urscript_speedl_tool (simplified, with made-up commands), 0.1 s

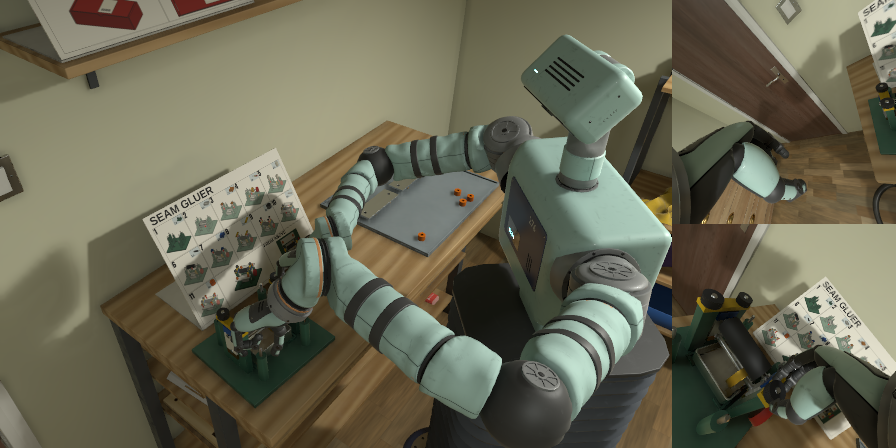R -97 835 859, 0 100 -1, -87 1 49, 15, tips 7 25 103, 21 53 105, 4 53 104. L -118 645 527, 0 100 0, 100 0 4, 21, tips 13 -16 104, 13 -62 105, 5 -37 62. Base. Camera 992, 0 61 79, 100 0 0

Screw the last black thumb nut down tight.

right: speedl(in_tool([-0.014, -0.001, 0.008, 0.00, 0.00, 0.00]), a=5)
right: rq_move(253)
right: set_thumb([0.000, 0.000, 0.000])
right: set_index([-0.010, -0.014, -0.004])
right: set_middle([0.000, 0.000, 0.000])
left: speedl(in_tool([0.000, 0.000, 0.000, 0.00, 0.00, 0.00]), a=5)
left: rq_move(189)
left: set_thumb([0.000, 0.000, 0.000])
left: set_index([0.000, 0.000, 0.000])
left: set_middle([0.000, 0.000, 0.000])
set_base([0.000, 0.000, 0.00])
